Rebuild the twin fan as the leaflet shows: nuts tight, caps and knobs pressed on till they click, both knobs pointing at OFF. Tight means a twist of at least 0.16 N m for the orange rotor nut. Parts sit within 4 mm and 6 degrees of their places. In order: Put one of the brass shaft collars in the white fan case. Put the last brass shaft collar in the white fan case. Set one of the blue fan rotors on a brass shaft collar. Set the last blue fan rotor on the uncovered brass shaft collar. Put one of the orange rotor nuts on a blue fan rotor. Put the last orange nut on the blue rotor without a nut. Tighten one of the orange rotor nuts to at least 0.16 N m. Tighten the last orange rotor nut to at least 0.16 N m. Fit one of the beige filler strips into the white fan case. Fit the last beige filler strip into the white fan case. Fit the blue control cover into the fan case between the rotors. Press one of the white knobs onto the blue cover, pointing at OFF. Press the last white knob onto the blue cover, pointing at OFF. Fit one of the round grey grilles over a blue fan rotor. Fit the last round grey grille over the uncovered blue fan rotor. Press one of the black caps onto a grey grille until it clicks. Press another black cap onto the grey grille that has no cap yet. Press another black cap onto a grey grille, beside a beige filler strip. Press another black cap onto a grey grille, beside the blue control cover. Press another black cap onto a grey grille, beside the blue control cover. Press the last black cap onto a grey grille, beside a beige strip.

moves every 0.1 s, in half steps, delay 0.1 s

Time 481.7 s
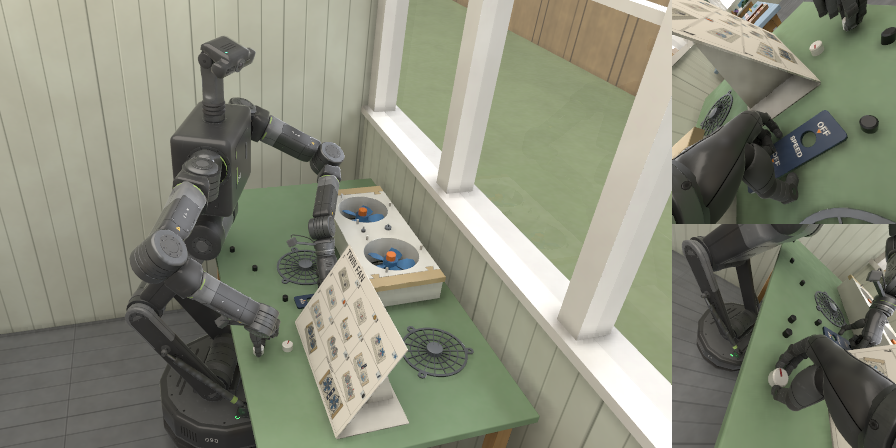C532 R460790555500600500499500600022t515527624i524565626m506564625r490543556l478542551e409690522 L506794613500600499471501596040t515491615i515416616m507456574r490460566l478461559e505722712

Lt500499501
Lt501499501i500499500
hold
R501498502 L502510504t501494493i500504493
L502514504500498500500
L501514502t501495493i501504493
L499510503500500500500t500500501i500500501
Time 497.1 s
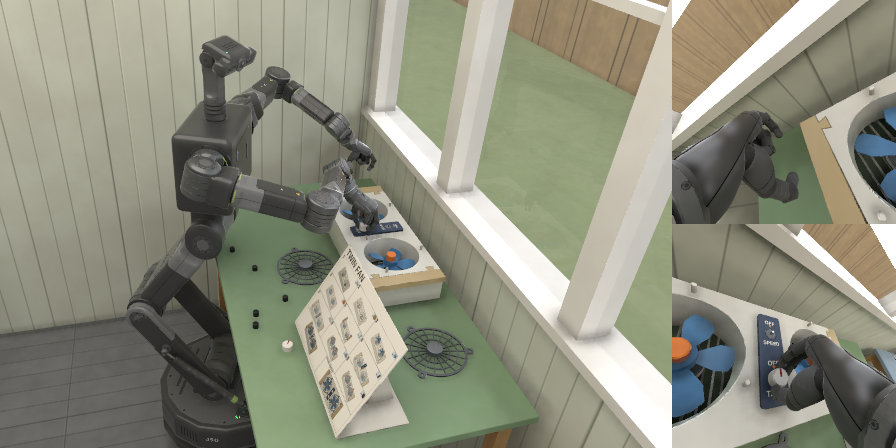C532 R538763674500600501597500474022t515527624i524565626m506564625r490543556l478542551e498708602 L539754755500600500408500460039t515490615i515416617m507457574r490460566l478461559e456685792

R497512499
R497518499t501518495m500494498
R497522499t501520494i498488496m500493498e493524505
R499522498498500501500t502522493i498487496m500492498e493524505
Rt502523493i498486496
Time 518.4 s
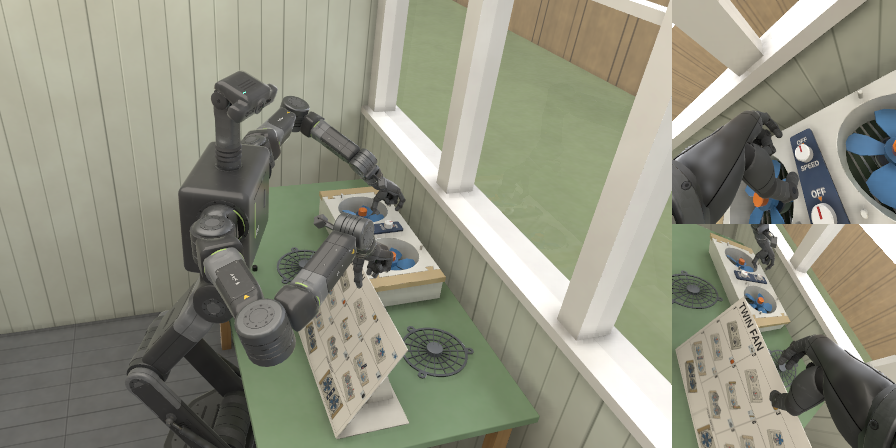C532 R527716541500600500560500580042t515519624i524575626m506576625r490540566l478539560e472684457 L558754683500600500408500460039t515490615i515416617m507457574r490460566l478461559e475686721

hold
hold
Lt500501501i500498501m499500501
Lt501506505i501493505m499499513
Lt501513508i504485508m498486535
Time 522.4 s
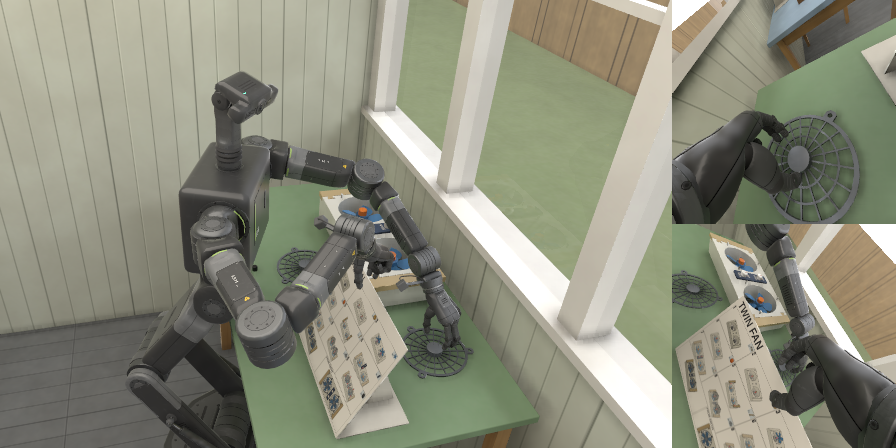C532 R527716541500600500560500580042t515519624i524575626m506576625r490540566l478539560e473684457 L585781560500600500439500579058t515490624i523417625m506416625r490460566l479461560e532700639

hold
hold
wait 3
L500496504
hold
hold
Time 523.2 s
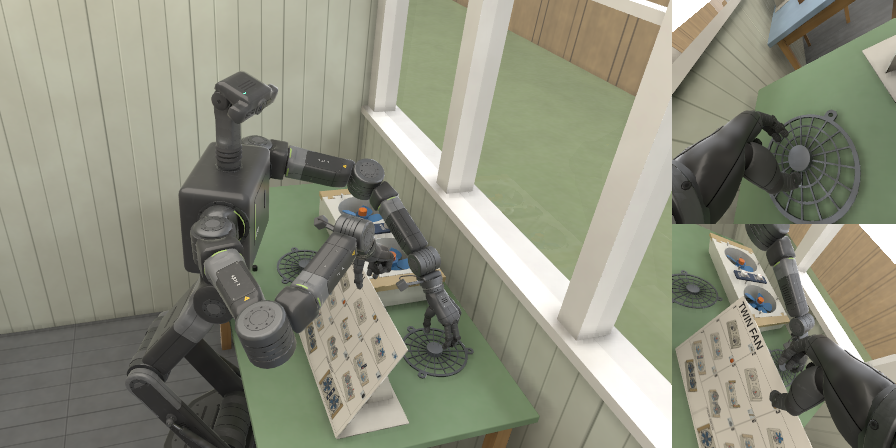C532 R527716540500600500560500580042t515519624i524575626m506576625r490540566l478539560e472684457 L585781560500600500439500579058t515490624i523417625m506416625r490460566l479461560e532700640

hold
L497508503
L497520503498498501500
L497530503
L499532503
L498528501
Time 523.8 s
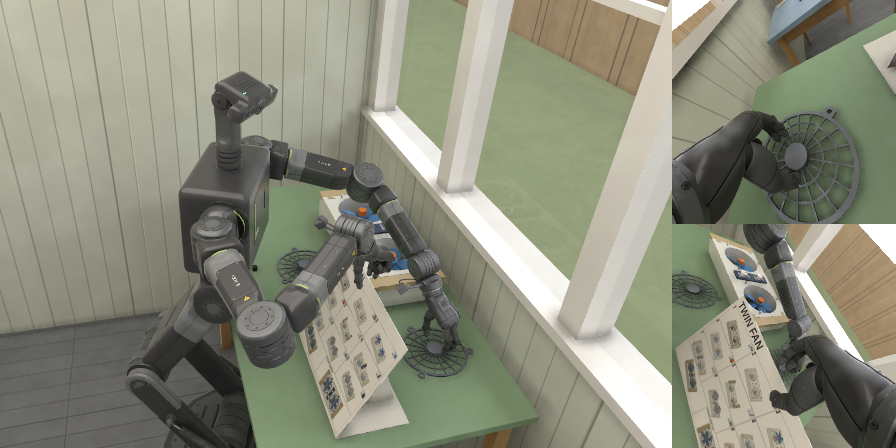C532 R527716540500600500560500580042t515519624i524575626m506576625r490540566l478539560e472684457 L585785561500600500438500578058t515490624i523417625m506416625r490460566l479461560e531703639

L498522501
L498514501
L499510503
hold
hold
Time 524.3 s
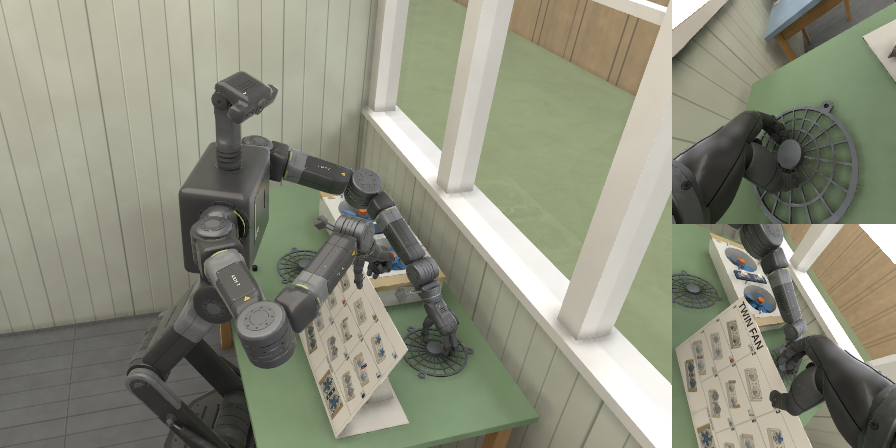C532 R527716540500600500560500580042t515519624i524575626m506576625r490540566l478539560e472684457 L585790560500600500438500579058t515490624i523417625m506416625r490460566l479461560e530707638

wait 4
L496498502t500495500i500505500m500505500
L496498500500502500500
Lt500495500i500505500m500505500
Lt500496500i500505500m500505500
Lt500496500i500505500
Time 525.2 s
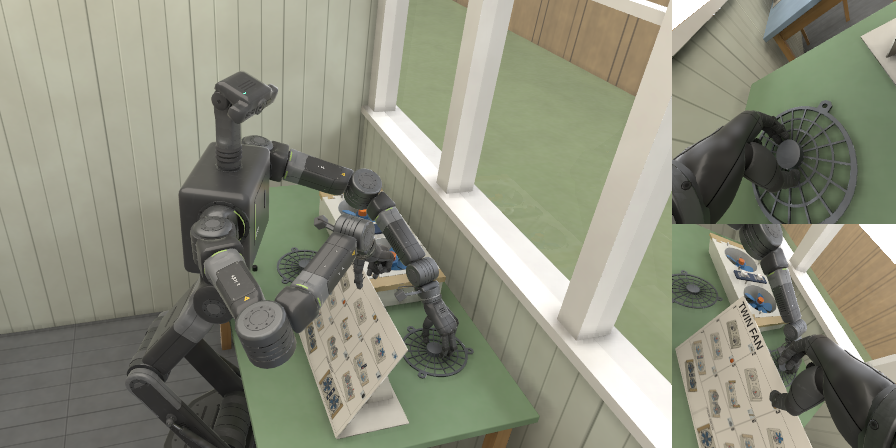C532 R527716540500600500560500580042t515519624i524575626m506576625r490540566l478539560e472684457 L585790560500600500439500579049t515485624i523421625m506421625r490460566l479461560e530708637

Lt499496500i500505500m500504500
Lt499496500i500505500m500504500
Lt500501500i501500500m501504500
Lt500496500i500502500m500501500
Lt501486498i499506499m500504499r500500498l500500498
Lt502477495i499510498m500508497r500500497
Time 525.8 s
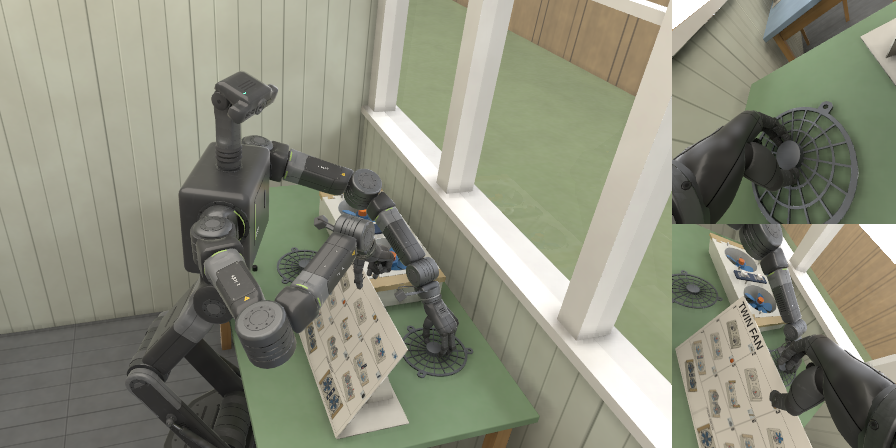C532 R527716540500600500560500580042t515519624i524575626m506576625r490540566l478539560e472684457 L585790560500600500439500579041t515483625i524427626m506427625r490460566l479461560e530708637

L499494503t502477494i499511497m500510496r500500497l501500497
L499488503t502476494i499513497m500512496r500500497
L497472508r500500497l501499497e508472510
L494452516500498500500r500500497
L491428530m499512497r500500497l500500498
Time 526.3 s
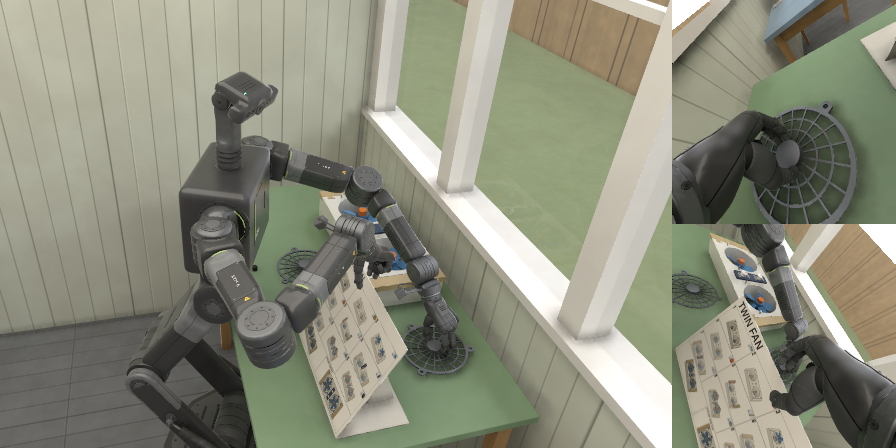C532 R527716540500600500560500580042t515519624i524575626m506576625r490540566l478539560e472684457 L585787561500600500439500579038t515480624i524427625m507427625r490460561l479460555e530706638

L484408546500496500500r500500497l500500498
L481398564500494500500
L475400580500494500500r500499498l500499498e494420589
L471410590500494500500e483428598
L468422600501492502500e473438602
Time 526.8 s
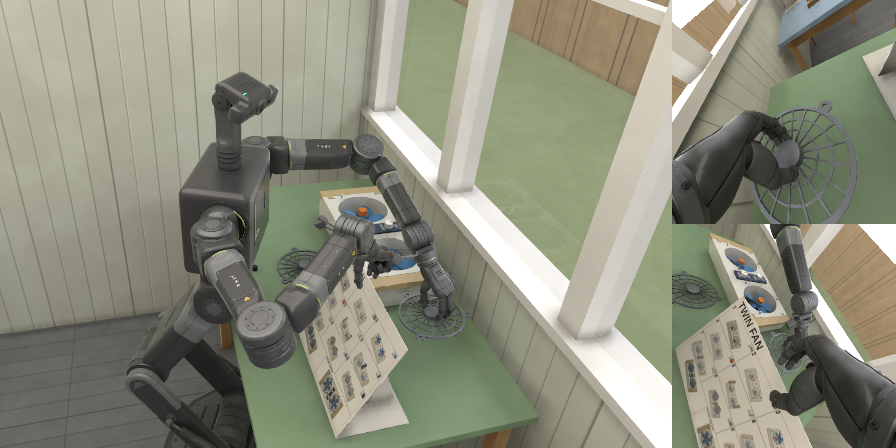C532 R527716541500600500560500580042t515519624i524575626m506576625r490540566l478539560e473684457 L581765575501600500435501576038t515480624i524428625m506427625r490460558l479460552e532688655

L466440610501492502500r499499499l500499499e463454604
L465456619501490502500e452464609
L463476624501490502500e445480607
L460492627501490502500r500498499e436494607
L461492629500490500500e426498607
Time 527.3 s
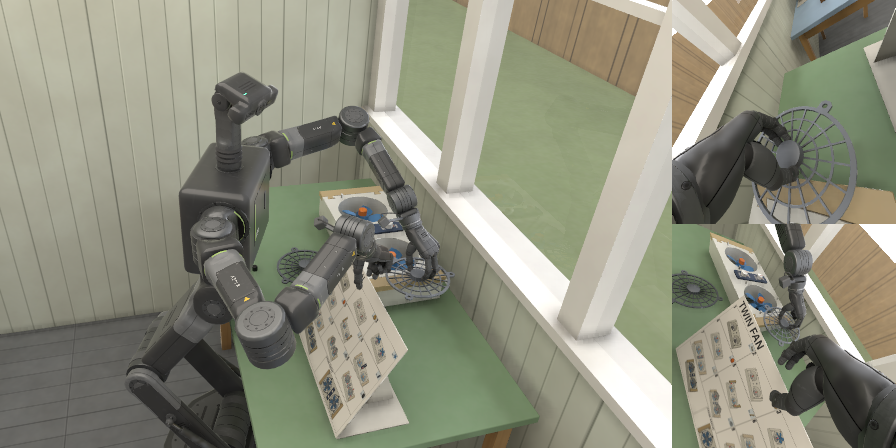C532 R527716541500600500560500580042t515519624i524575626m506576625r490540566l478539560e472685457 L572754603500600500429500571038t515480624i524428625m506427625r490459557l478459551e522677682

L460500632501490502500e419508601
L460500627501490502500e413508593
L462504622501490502500e412508580
L466512605501492502500
L472518583501494502500e436530549
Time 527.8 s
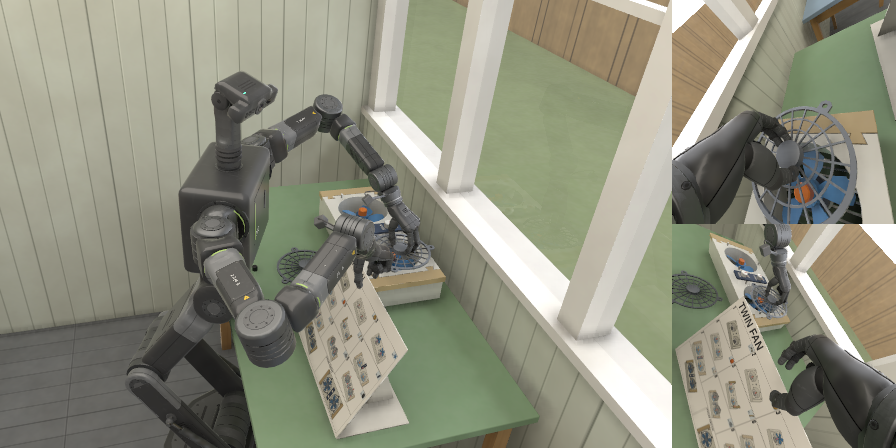C532 R527716541500600500560500580042t515519624i524575626m506576625r490540566l478539560e472685457 L563754634500600499423501564038t515480624i524428625m506427625r490457556l478459551e501678706

L481520558500496500500e453530533
L490522532
L497516514
L499506503503500501500
L500498500
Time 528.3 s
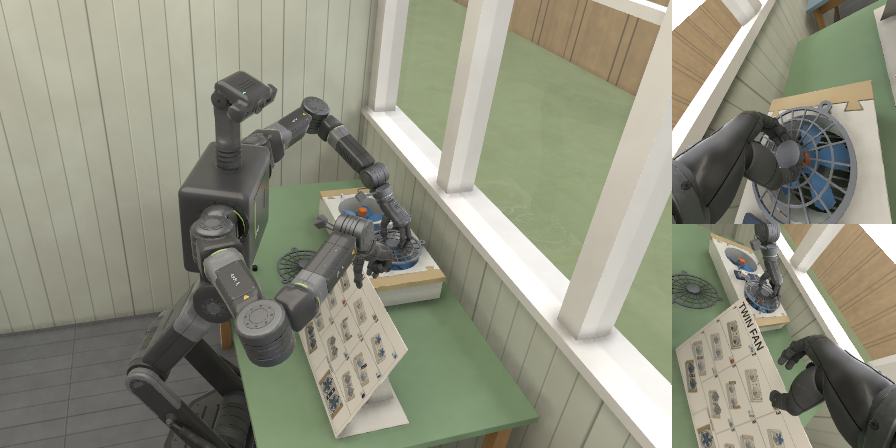C532 R527716541500600500560500580042t515519624i524575626m506576625r490540566l478539560e472684457 L560759645500600499422501562038t515480624i524428625m506427625r490457556l478459551e491683713

hold
hold
hold
L497498499
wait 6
L499498498
hold
hold
L499498498
hold
Lt501476494
hold
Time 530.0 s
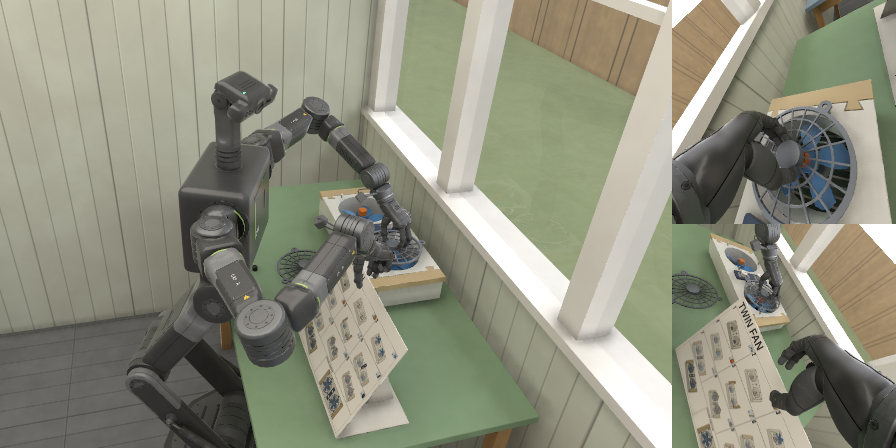C532 R527716541500600500560500580042t515519624i524575626m506576625r490540566l478539560e472684457 L560759644500600500422500562038t515480624i524428625m506427625r490457556l478459551e491683713

hold
hold
hold
L499500498499498498500
L499502498
L497506497
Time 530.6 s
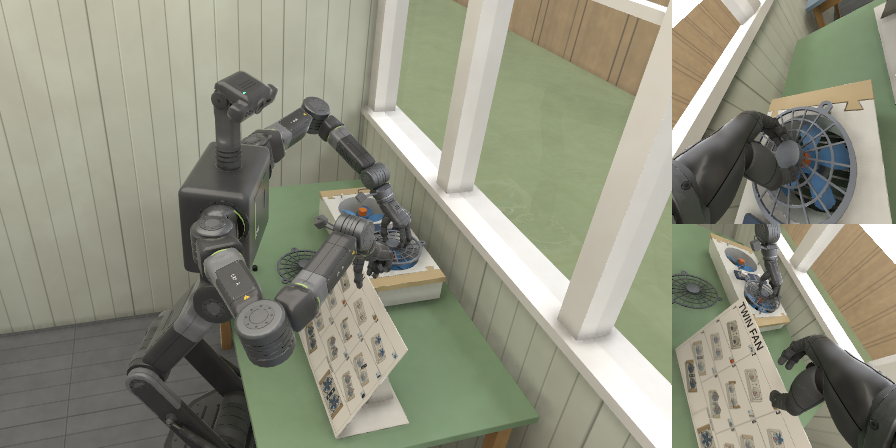C532 R527716541500600500560500580042t515519624i524575626m506576625r490540566l478539560e472684457 L560759644500600500422500562038t515480624i524428625m506427625r490457556l478459551e491683713

L497508499
L497512499
L500512500
hold
hold
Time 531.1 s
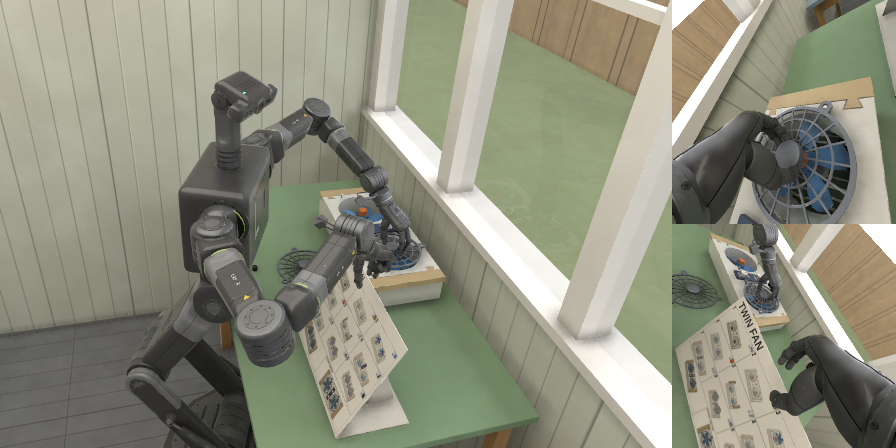C532 R527716541500600500560500580042t515519624i524575626m506576625r490540566l478539560e472684457 L560762644500600500421500562038t515480624i524428625m506427625r490457556l478459551e492684713

L497498499
hold
hold
L500506500
L500514500
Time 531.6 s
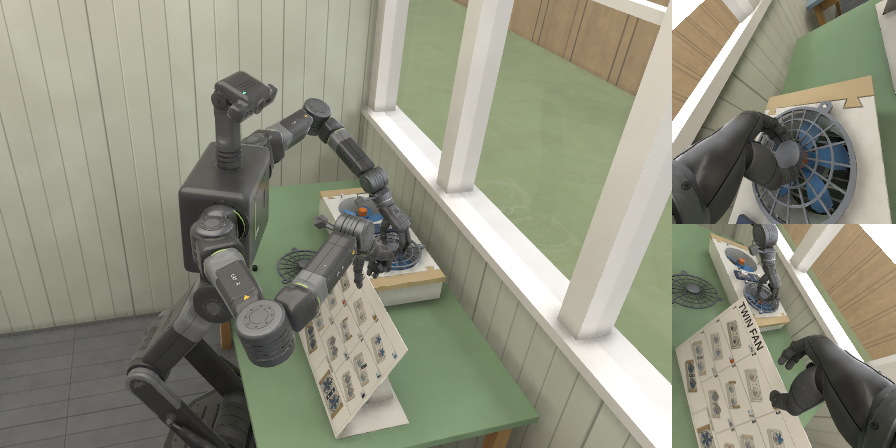C532 R527716541500600500560500580042t515519624i524575626m506576625r490540566l478539560e472684457 L560762644501600500421501562038t515480624i524428625m506427625r490457556l478459551e492684713

L498514501
L499508498
L499502498
hold
hold
Lt501488498i499506499m500506498
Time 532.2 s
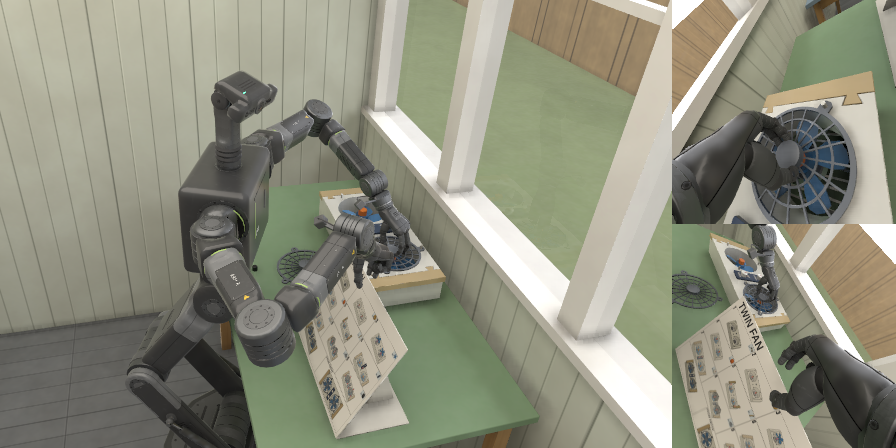C532 R527716541500600500560500580042t515519624i524575626m506576625r490540566l478539560e472684457 L560765644501600500421501562039t515481624i524427625m506427625r490457556l478459551e493685712

Lt501500500i500501500m500501500
Lt500501500i500499500m500499500
L498500501t500501500i500498500m500498500
Lt500501500i500498500m500498500
Lt500502500i500497500m500497500
Lt500508500i500492500m500493500r500501504l500500502
Lt500508500i500491500l500501503
Lt500507500i500495500r500502506l501502506
L499496498i500499500r500500504
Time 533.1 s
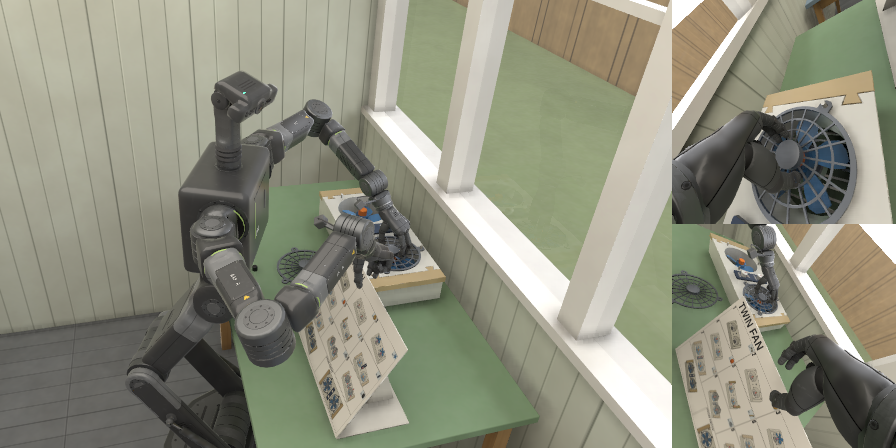C532 R527716541500600500560500580042t515519624i524575626m506576625r490540566l478539560e472684457 L560765644501600500421500562057t515490625i524417625m506418625r490458560l478459554e493685712

L499490498t500501500r500499503l500500503
L497480499t500498500r500500502l500500502
L491470495t500497500
L485464489r500501501
L479462485r500501501l500500501
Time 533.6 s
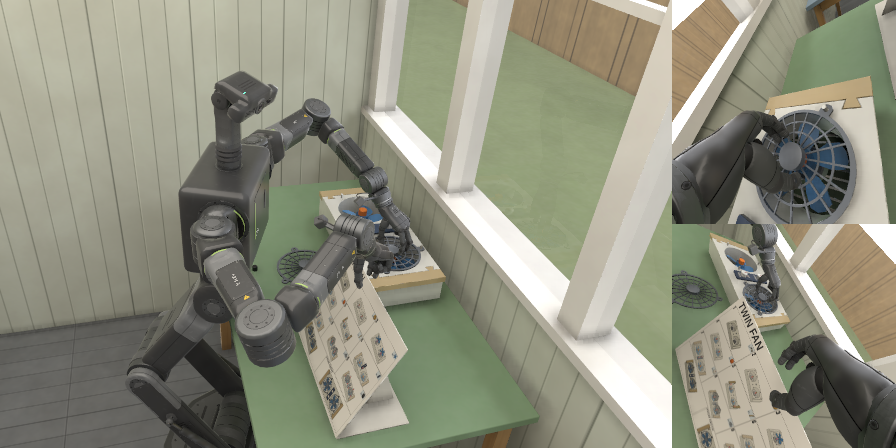C532 R527716541500600500560500580042t515519624i524575626m506576625r490540566l478539560e472684457 L559761643501600500421501562057t515490625i524417625m506418625r490459564l478461558e492684713

L476462484r500501501
L475470482r500501501
L475480482r500500501
hold
L493496494
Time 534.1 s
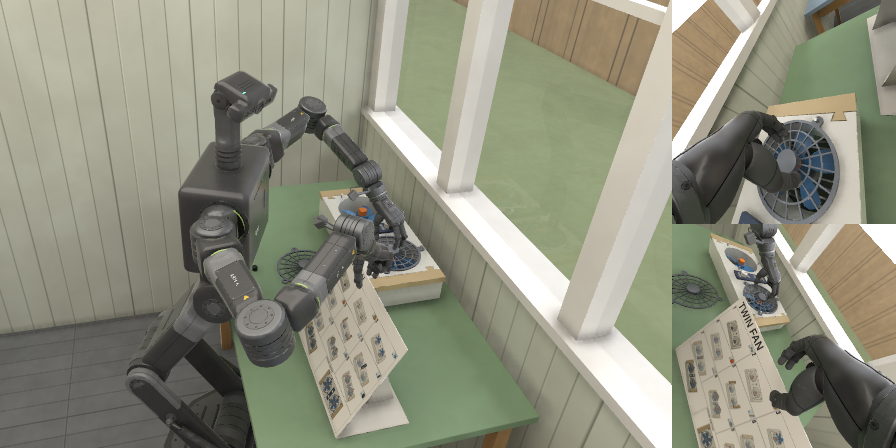C532 R527716541500600500560500580042t515519624i524575626m506576625r490540566l478539560e472684457 L553755640501600500421501562056t515489625i524417625m506418625r490460566l478460559e489683715

hold
hold
hold
B499502501
B496510504
B492520508
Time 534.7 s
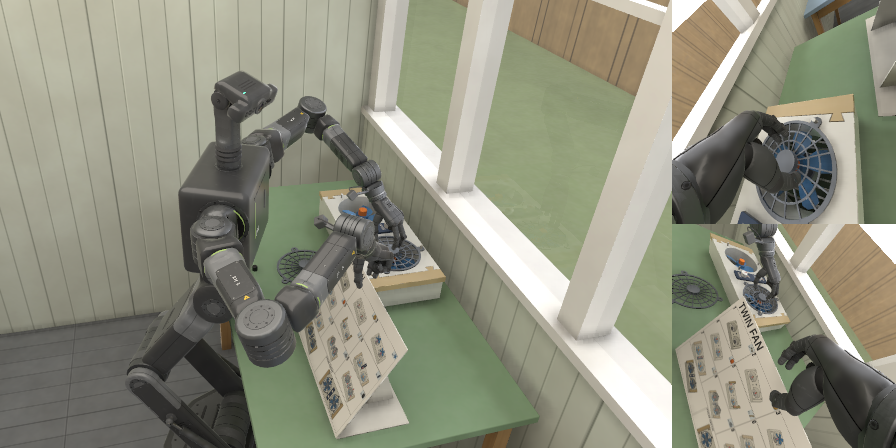C532 R527716541500600500560500580042t515519624i524575626m506576625r490540566l478539560e472684457 L553755640500600500421500562056t515489625i524417625m506418625r490460566l478460559e489683715

L497498508498500501500 B487532513
B482541517
B479549519
B477555521
B475559524
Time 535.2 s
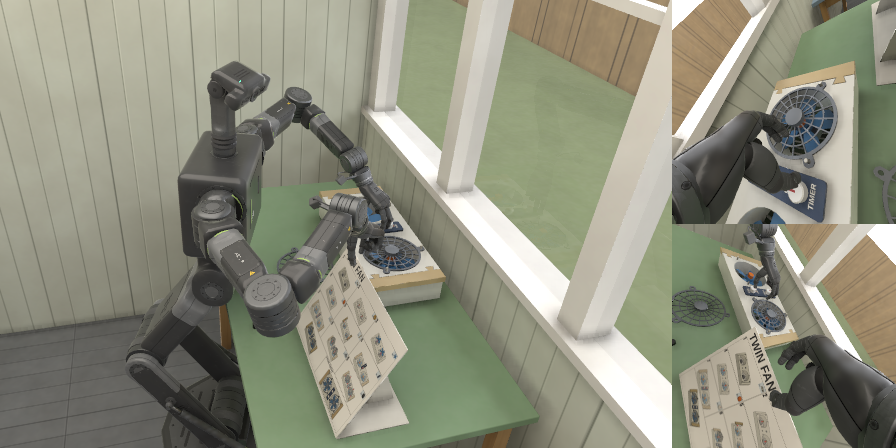C532 R523715567500600500555500583042t515519624i524575626m506576625r490540566l478539560e474684477 L543755667500600499418500557056t515489625i524417625m506418625r490460566l478460559e476683735

B473560525
B473561525
B475559524
B477554522
B479548519
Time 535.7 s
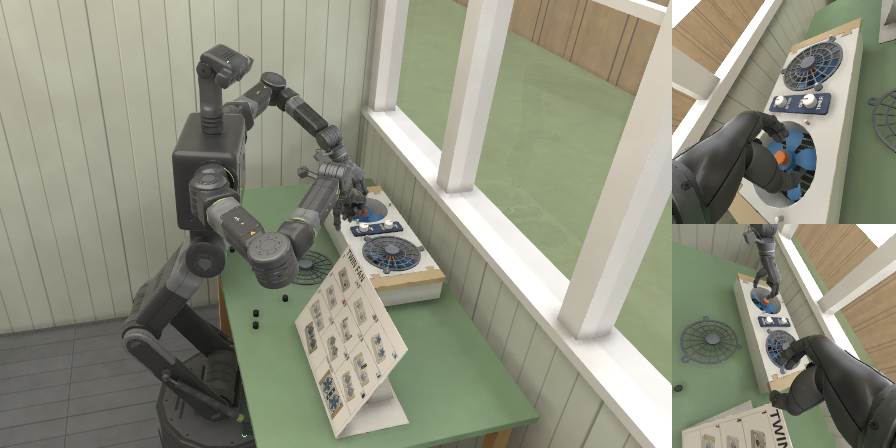C532 R515715603500600500548500588042t515519624i524575626m506576625r490540566l478539560e472684512 L527754704500600499414500550056t515489625i524417625m506418625r490460566l478460559e453683770

B482541517
B487532513
B492521509
L504498494 B496510504
hold
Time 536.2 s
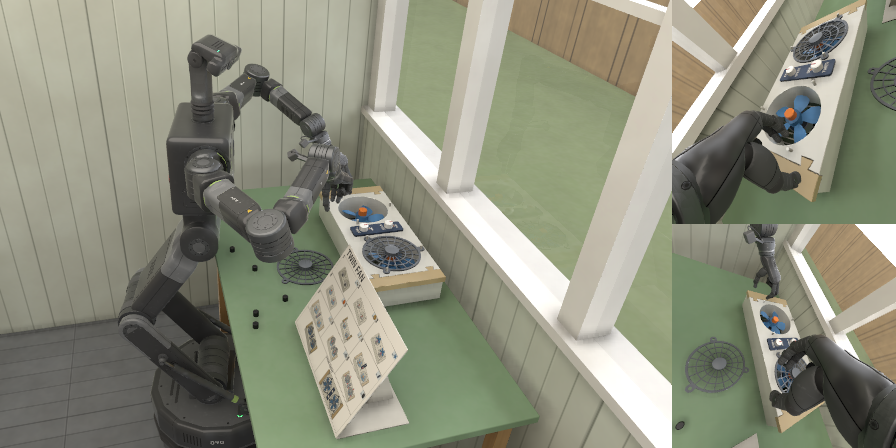C532 R507715628500600500544500590042t515519624i524575626m506576625r490540566l478539560e470684534 L514754730500600499411501546056t515489625i524417625m506418625r490460566l478460559e437683791

hold
hold
hold
hold
hold
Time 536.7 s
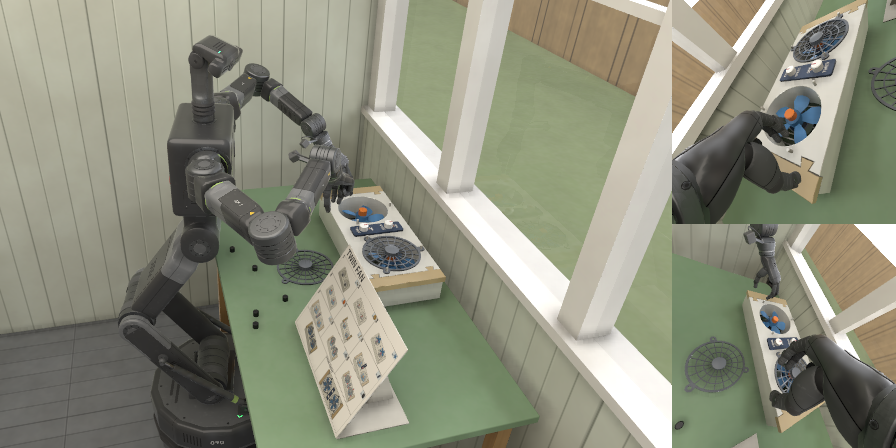C532 R508716628500600500543500590042t515519624i524575626m506576625r490540566l478539560e470684535 L514754729500600500411500545056t515489625i524417625m506418625r490460566l478460559e436683791

hold
hold
R494506492500496500500t500501500i500498500m500499500 L496498486500502500500t500501500m500499500
R485516485500490500500t500504500i500495500m500496500 L492498475500506500500
R469534472500480500500i500495500 L485500454500512500500
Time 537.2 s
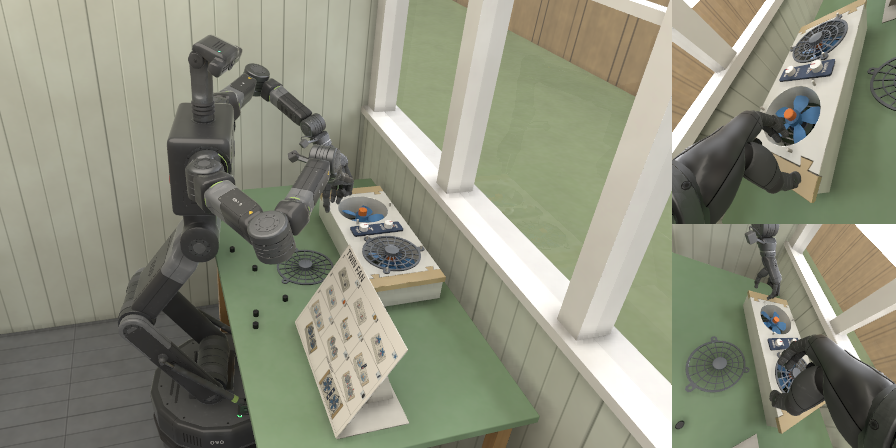C532 R507716628500600500543500590041t515519624i524575626m506575625r490540566l478539560e470684535 L514754729500600499411500546056t515489625i524417625m506418625r490460566l478460559e437683791

R457548459500472500500t500501500i500499500m500499500 L478500433500518500500
R445566445500462500500t501505499i500497499m500498499l501500499 L470502408500524500500
R434578436500456500500t500500501i500499500m500498500l501500500 L465502391500528500500
R428584431500452500500t500503500i500497500 L462508384500532500500e573498463
R428586431500450500500t501510498i499494499m500495499r500500498l500500498 L464514383500532500500
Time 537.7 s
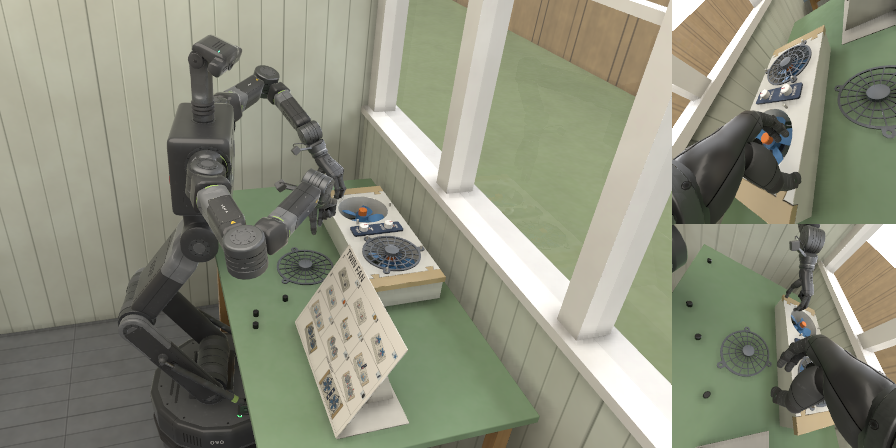C532 R494731616500600500514500599032t515524624i524569625m506571625r490540566l479539559e456690527 L507755708500600499421500562057t515490625i524417625m506417625r490460566l478460559e446683788

R428586432500448500500t501500500i500501500m500499500r500500501l499500500 L465526385500530500500
R429586434500450500500t500497501r500500501l500500501 L464536389500530500500
R429584434498450501500m500502501 L465546391500530500500e585532434
R428584432498450501500i500501500 L466550393500528500500e581540425
R428584432500450500500 L467554395500528500500e574548419
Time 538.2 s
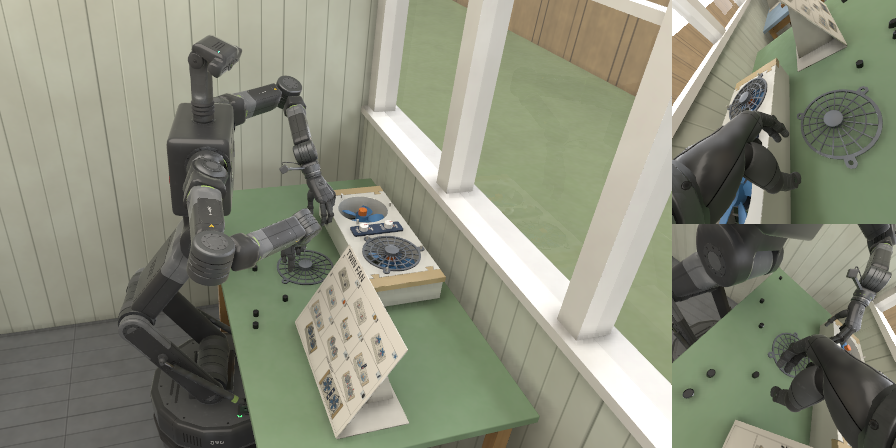C532 R476753599500600500471500596030t515524624i524570625m506569625r490540566l479539560e438690521 L499764680500600500440500580057t515490624i524417625m506417625r490460566l478460559e467688774

R431584434500450500500 L468554398499528498500e563554417
R432588437498452501500 L471554410497524499500e550552423
R437590444498456501500 L475550426498520501500
R448588454500464500500 L483542449500514500500
R463582468500474500500 L488530466499510498500
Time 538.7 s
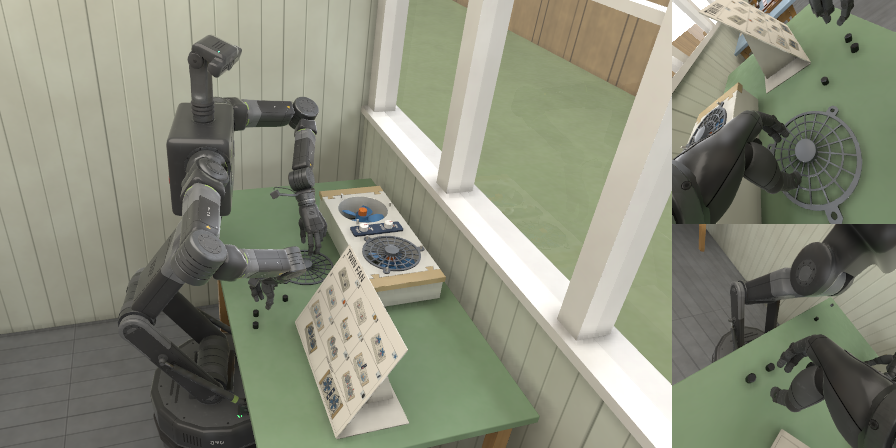C532 R460775583500600500436500577031t515524625i523570625m506570625r490540566l479539560e431689520 L492777657499600501458499591057t515490624i524417625m506417625r490460566l478460559e482699754

R479570481498484501500 L494516485
R488556492498492501500 L498506496
R497536499
R499518503
hold
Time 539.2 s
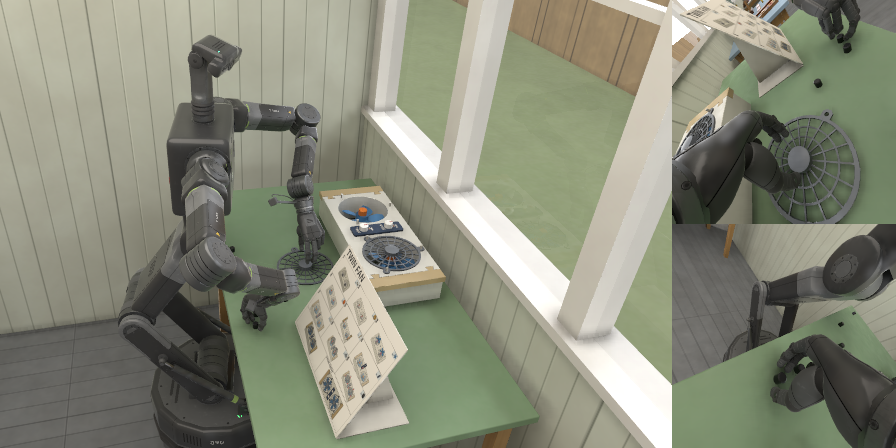C532 R456790579499600500429500570031t515524625i523570625m506570625r490540566l479539560e436694521 L491780654500600500461500592057t515490624i524417625m506417625r490460566l478460559e484704750

hold
R500498500
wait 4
R500498504 L502498504
R500498506
hold
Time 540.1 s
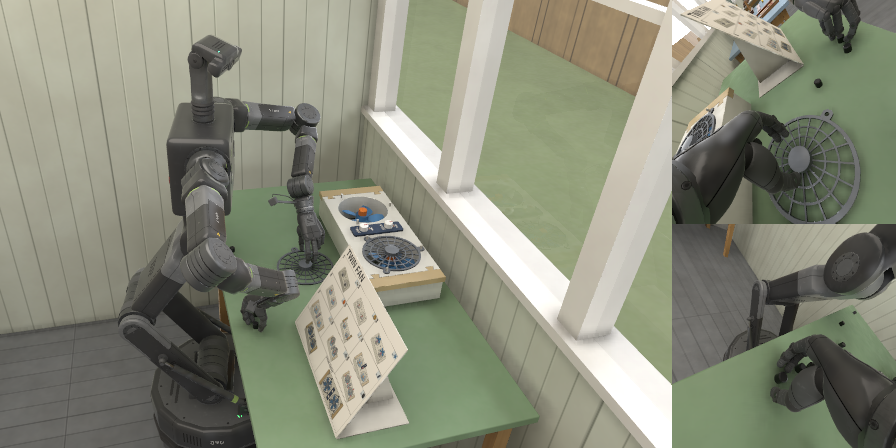C532 R456791579500600500429500570031t515524625i523570625m506570625r490540566l479539560e436694521 L491780654500600500461500592057t515490624i524417625m506417625r490460566l478460559e484704750

L500500504
hold
hold
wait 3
Rt500506500i500496500m500495500
hold
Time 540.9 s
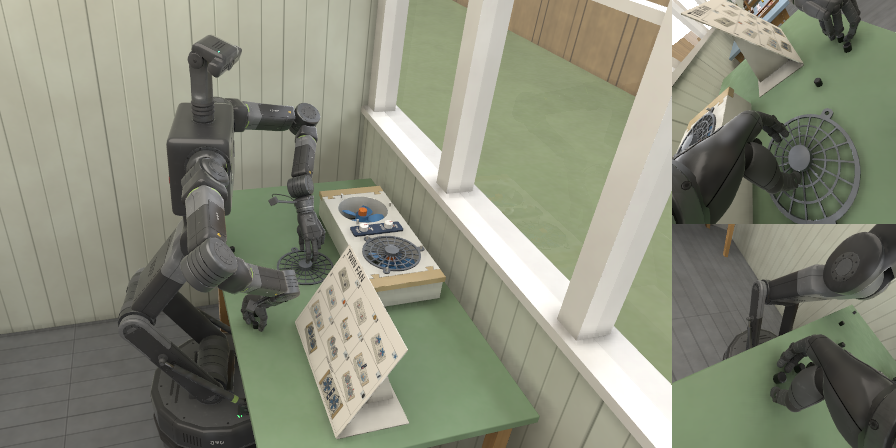C532 R456791579500600500429500570031t515524625i523570625m506570625r490540566l479539560e436695521 L491780654500600500461500592057t515490624i524417625m506417625r490460566l478460559e484704750

Rt500506500i500496500m500495500
Rt500505500i500496500m500495500
Rt500505500i500496500m500495500
Rt500505500i500496500m500495500
Rt500505500i500496500m500495500
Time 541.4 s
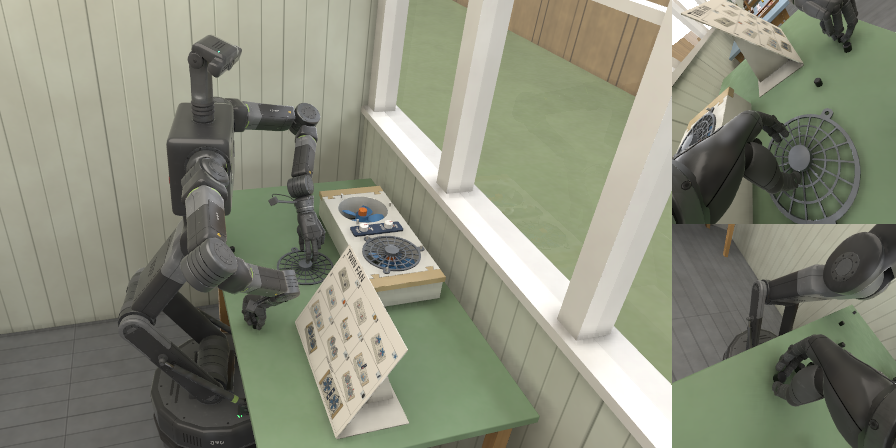C532 R456791579500600500429500570014t515533625i523563625m506561625r490540566l479539560e436695521 L491780654500600500461500592057t515490624i524417625m506417625r490460566l478460559e484704750

R499498503499498498500t499500499i500495500m500500499
Ri500497500m500501499
R501498502500500500500t500511497i499497499m500495498r500500499l500500499
Rt502519494i499495497m500491497r500500497l500500497
Rt502517495i499495498l501500497
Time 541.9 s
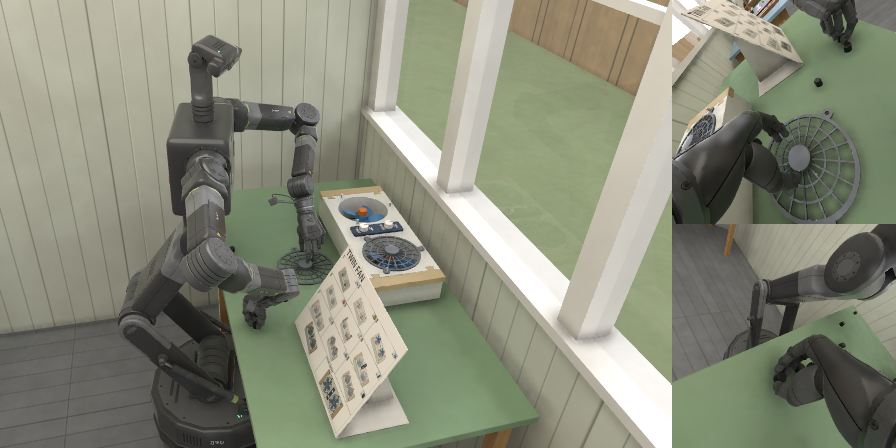C532 R456791579500600500429500570010t515535624i524560626m506560625r490540566l479539559e436694521 L491780654500600500461500592057t515490624i524417625m506417625r490460566l478460559e484704750

Rt502517494i499493497m499491496r500500497
R499494503r500500497l501501497 L500504500
R499488503t501516495 L498514501
R507476506500502500500r500500497l500500498 L497526499499500503500
R517462510500508500500r500500497l500500498 L498532501
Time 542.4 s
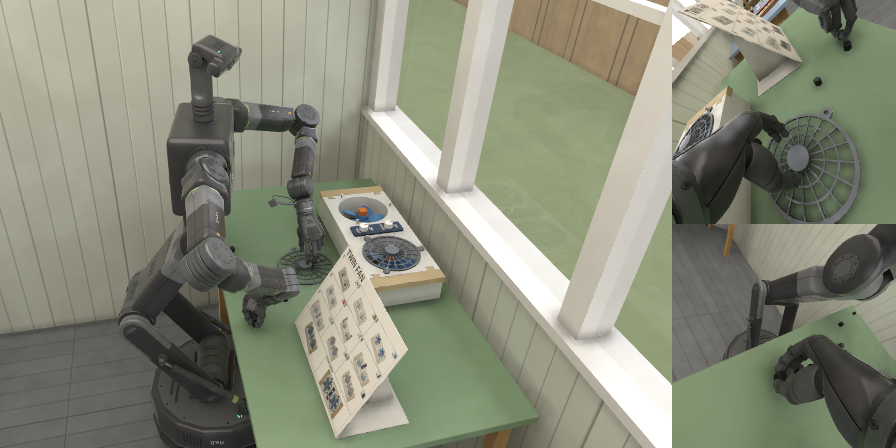C532 R456789579500600500429500570008t516536624i524560625m506559625r491540561l479540555e436694521 L491782654500600500461500592057t515490624i524417625m506417625r490460566l478460559e484705750

R534446520500516500500 L501532502
R552432530500524500500r499501497l500501498 L499526503
R569426540500532500500 L499520503
R585428549500540500500m500491496l500501499 L501512502
R594430554500544500500t501518494i498492498m500490496r500501499l500501499 L501508502
